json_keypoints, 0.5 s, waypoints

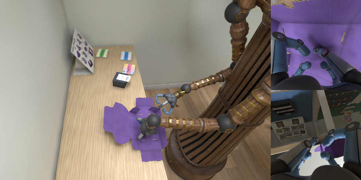R 481 -131 -16, 81 19 -56, 37 57 73, 15, tips 0 0 179, 35 0 132, 0 35 132, -34 0 132. L 615 64 18, -2 -35 -94, -65 72 -25, 12, tips 0 -3 176, 35 0 132, 0 -34 132, -34 0 132. Base. Camera 846 663 1107, -14 -67 -73, -99 16 5
{"right": {"points": [384.5, -153.9, 51.5, 474.8, -141.2, -28.3, 487.7, -121.4, -3.1], "thumb": [0.0, 0.3, 178.9], "index": [34.6, 0.2, 132.0], "middle": [0.2, 34.5, 132.4], "ring": [-34.1, 0.1, 132.3]}, "left": {"points": [617.2, 105.4, 130.8, 604.3, 75.5, 14.2, 625.2, 52.2, 22.3], "thumb": [0.0, -2.5, 176.3], "index": [34.5, -0.3, 132.4], "middle": [-0.1, -34.4, 132.0], "ring": [-34.4, -0.2, 132.2]}, "base": [0.0, 0.0, 0.000]}

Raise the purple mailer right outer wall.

{"right": {"points": [423.5, -157.4, 53.2, 513.6, -143.8, -26.8, 526.3, -123.9, -1.6], "thumb": [0.0, 1.0, 179.1], "index": [34.7, 0.2, 131.9], "middle": [0.2, 34.2, 132.5], "ring": [-34.2, 0.1, 132.2]}, "left": {"points": [616.5, 105.2, 123.2, 596.4, 82.9, 4.2, 629.8, 46.1, 16.5], "thumb": [0.0, 17.7, 186.3], "index": [34.6, -0.4, 132.3], "middle": [-0.1, -34.5, 132.3], "ring": [-34.8, -0.2, 132.0]}}
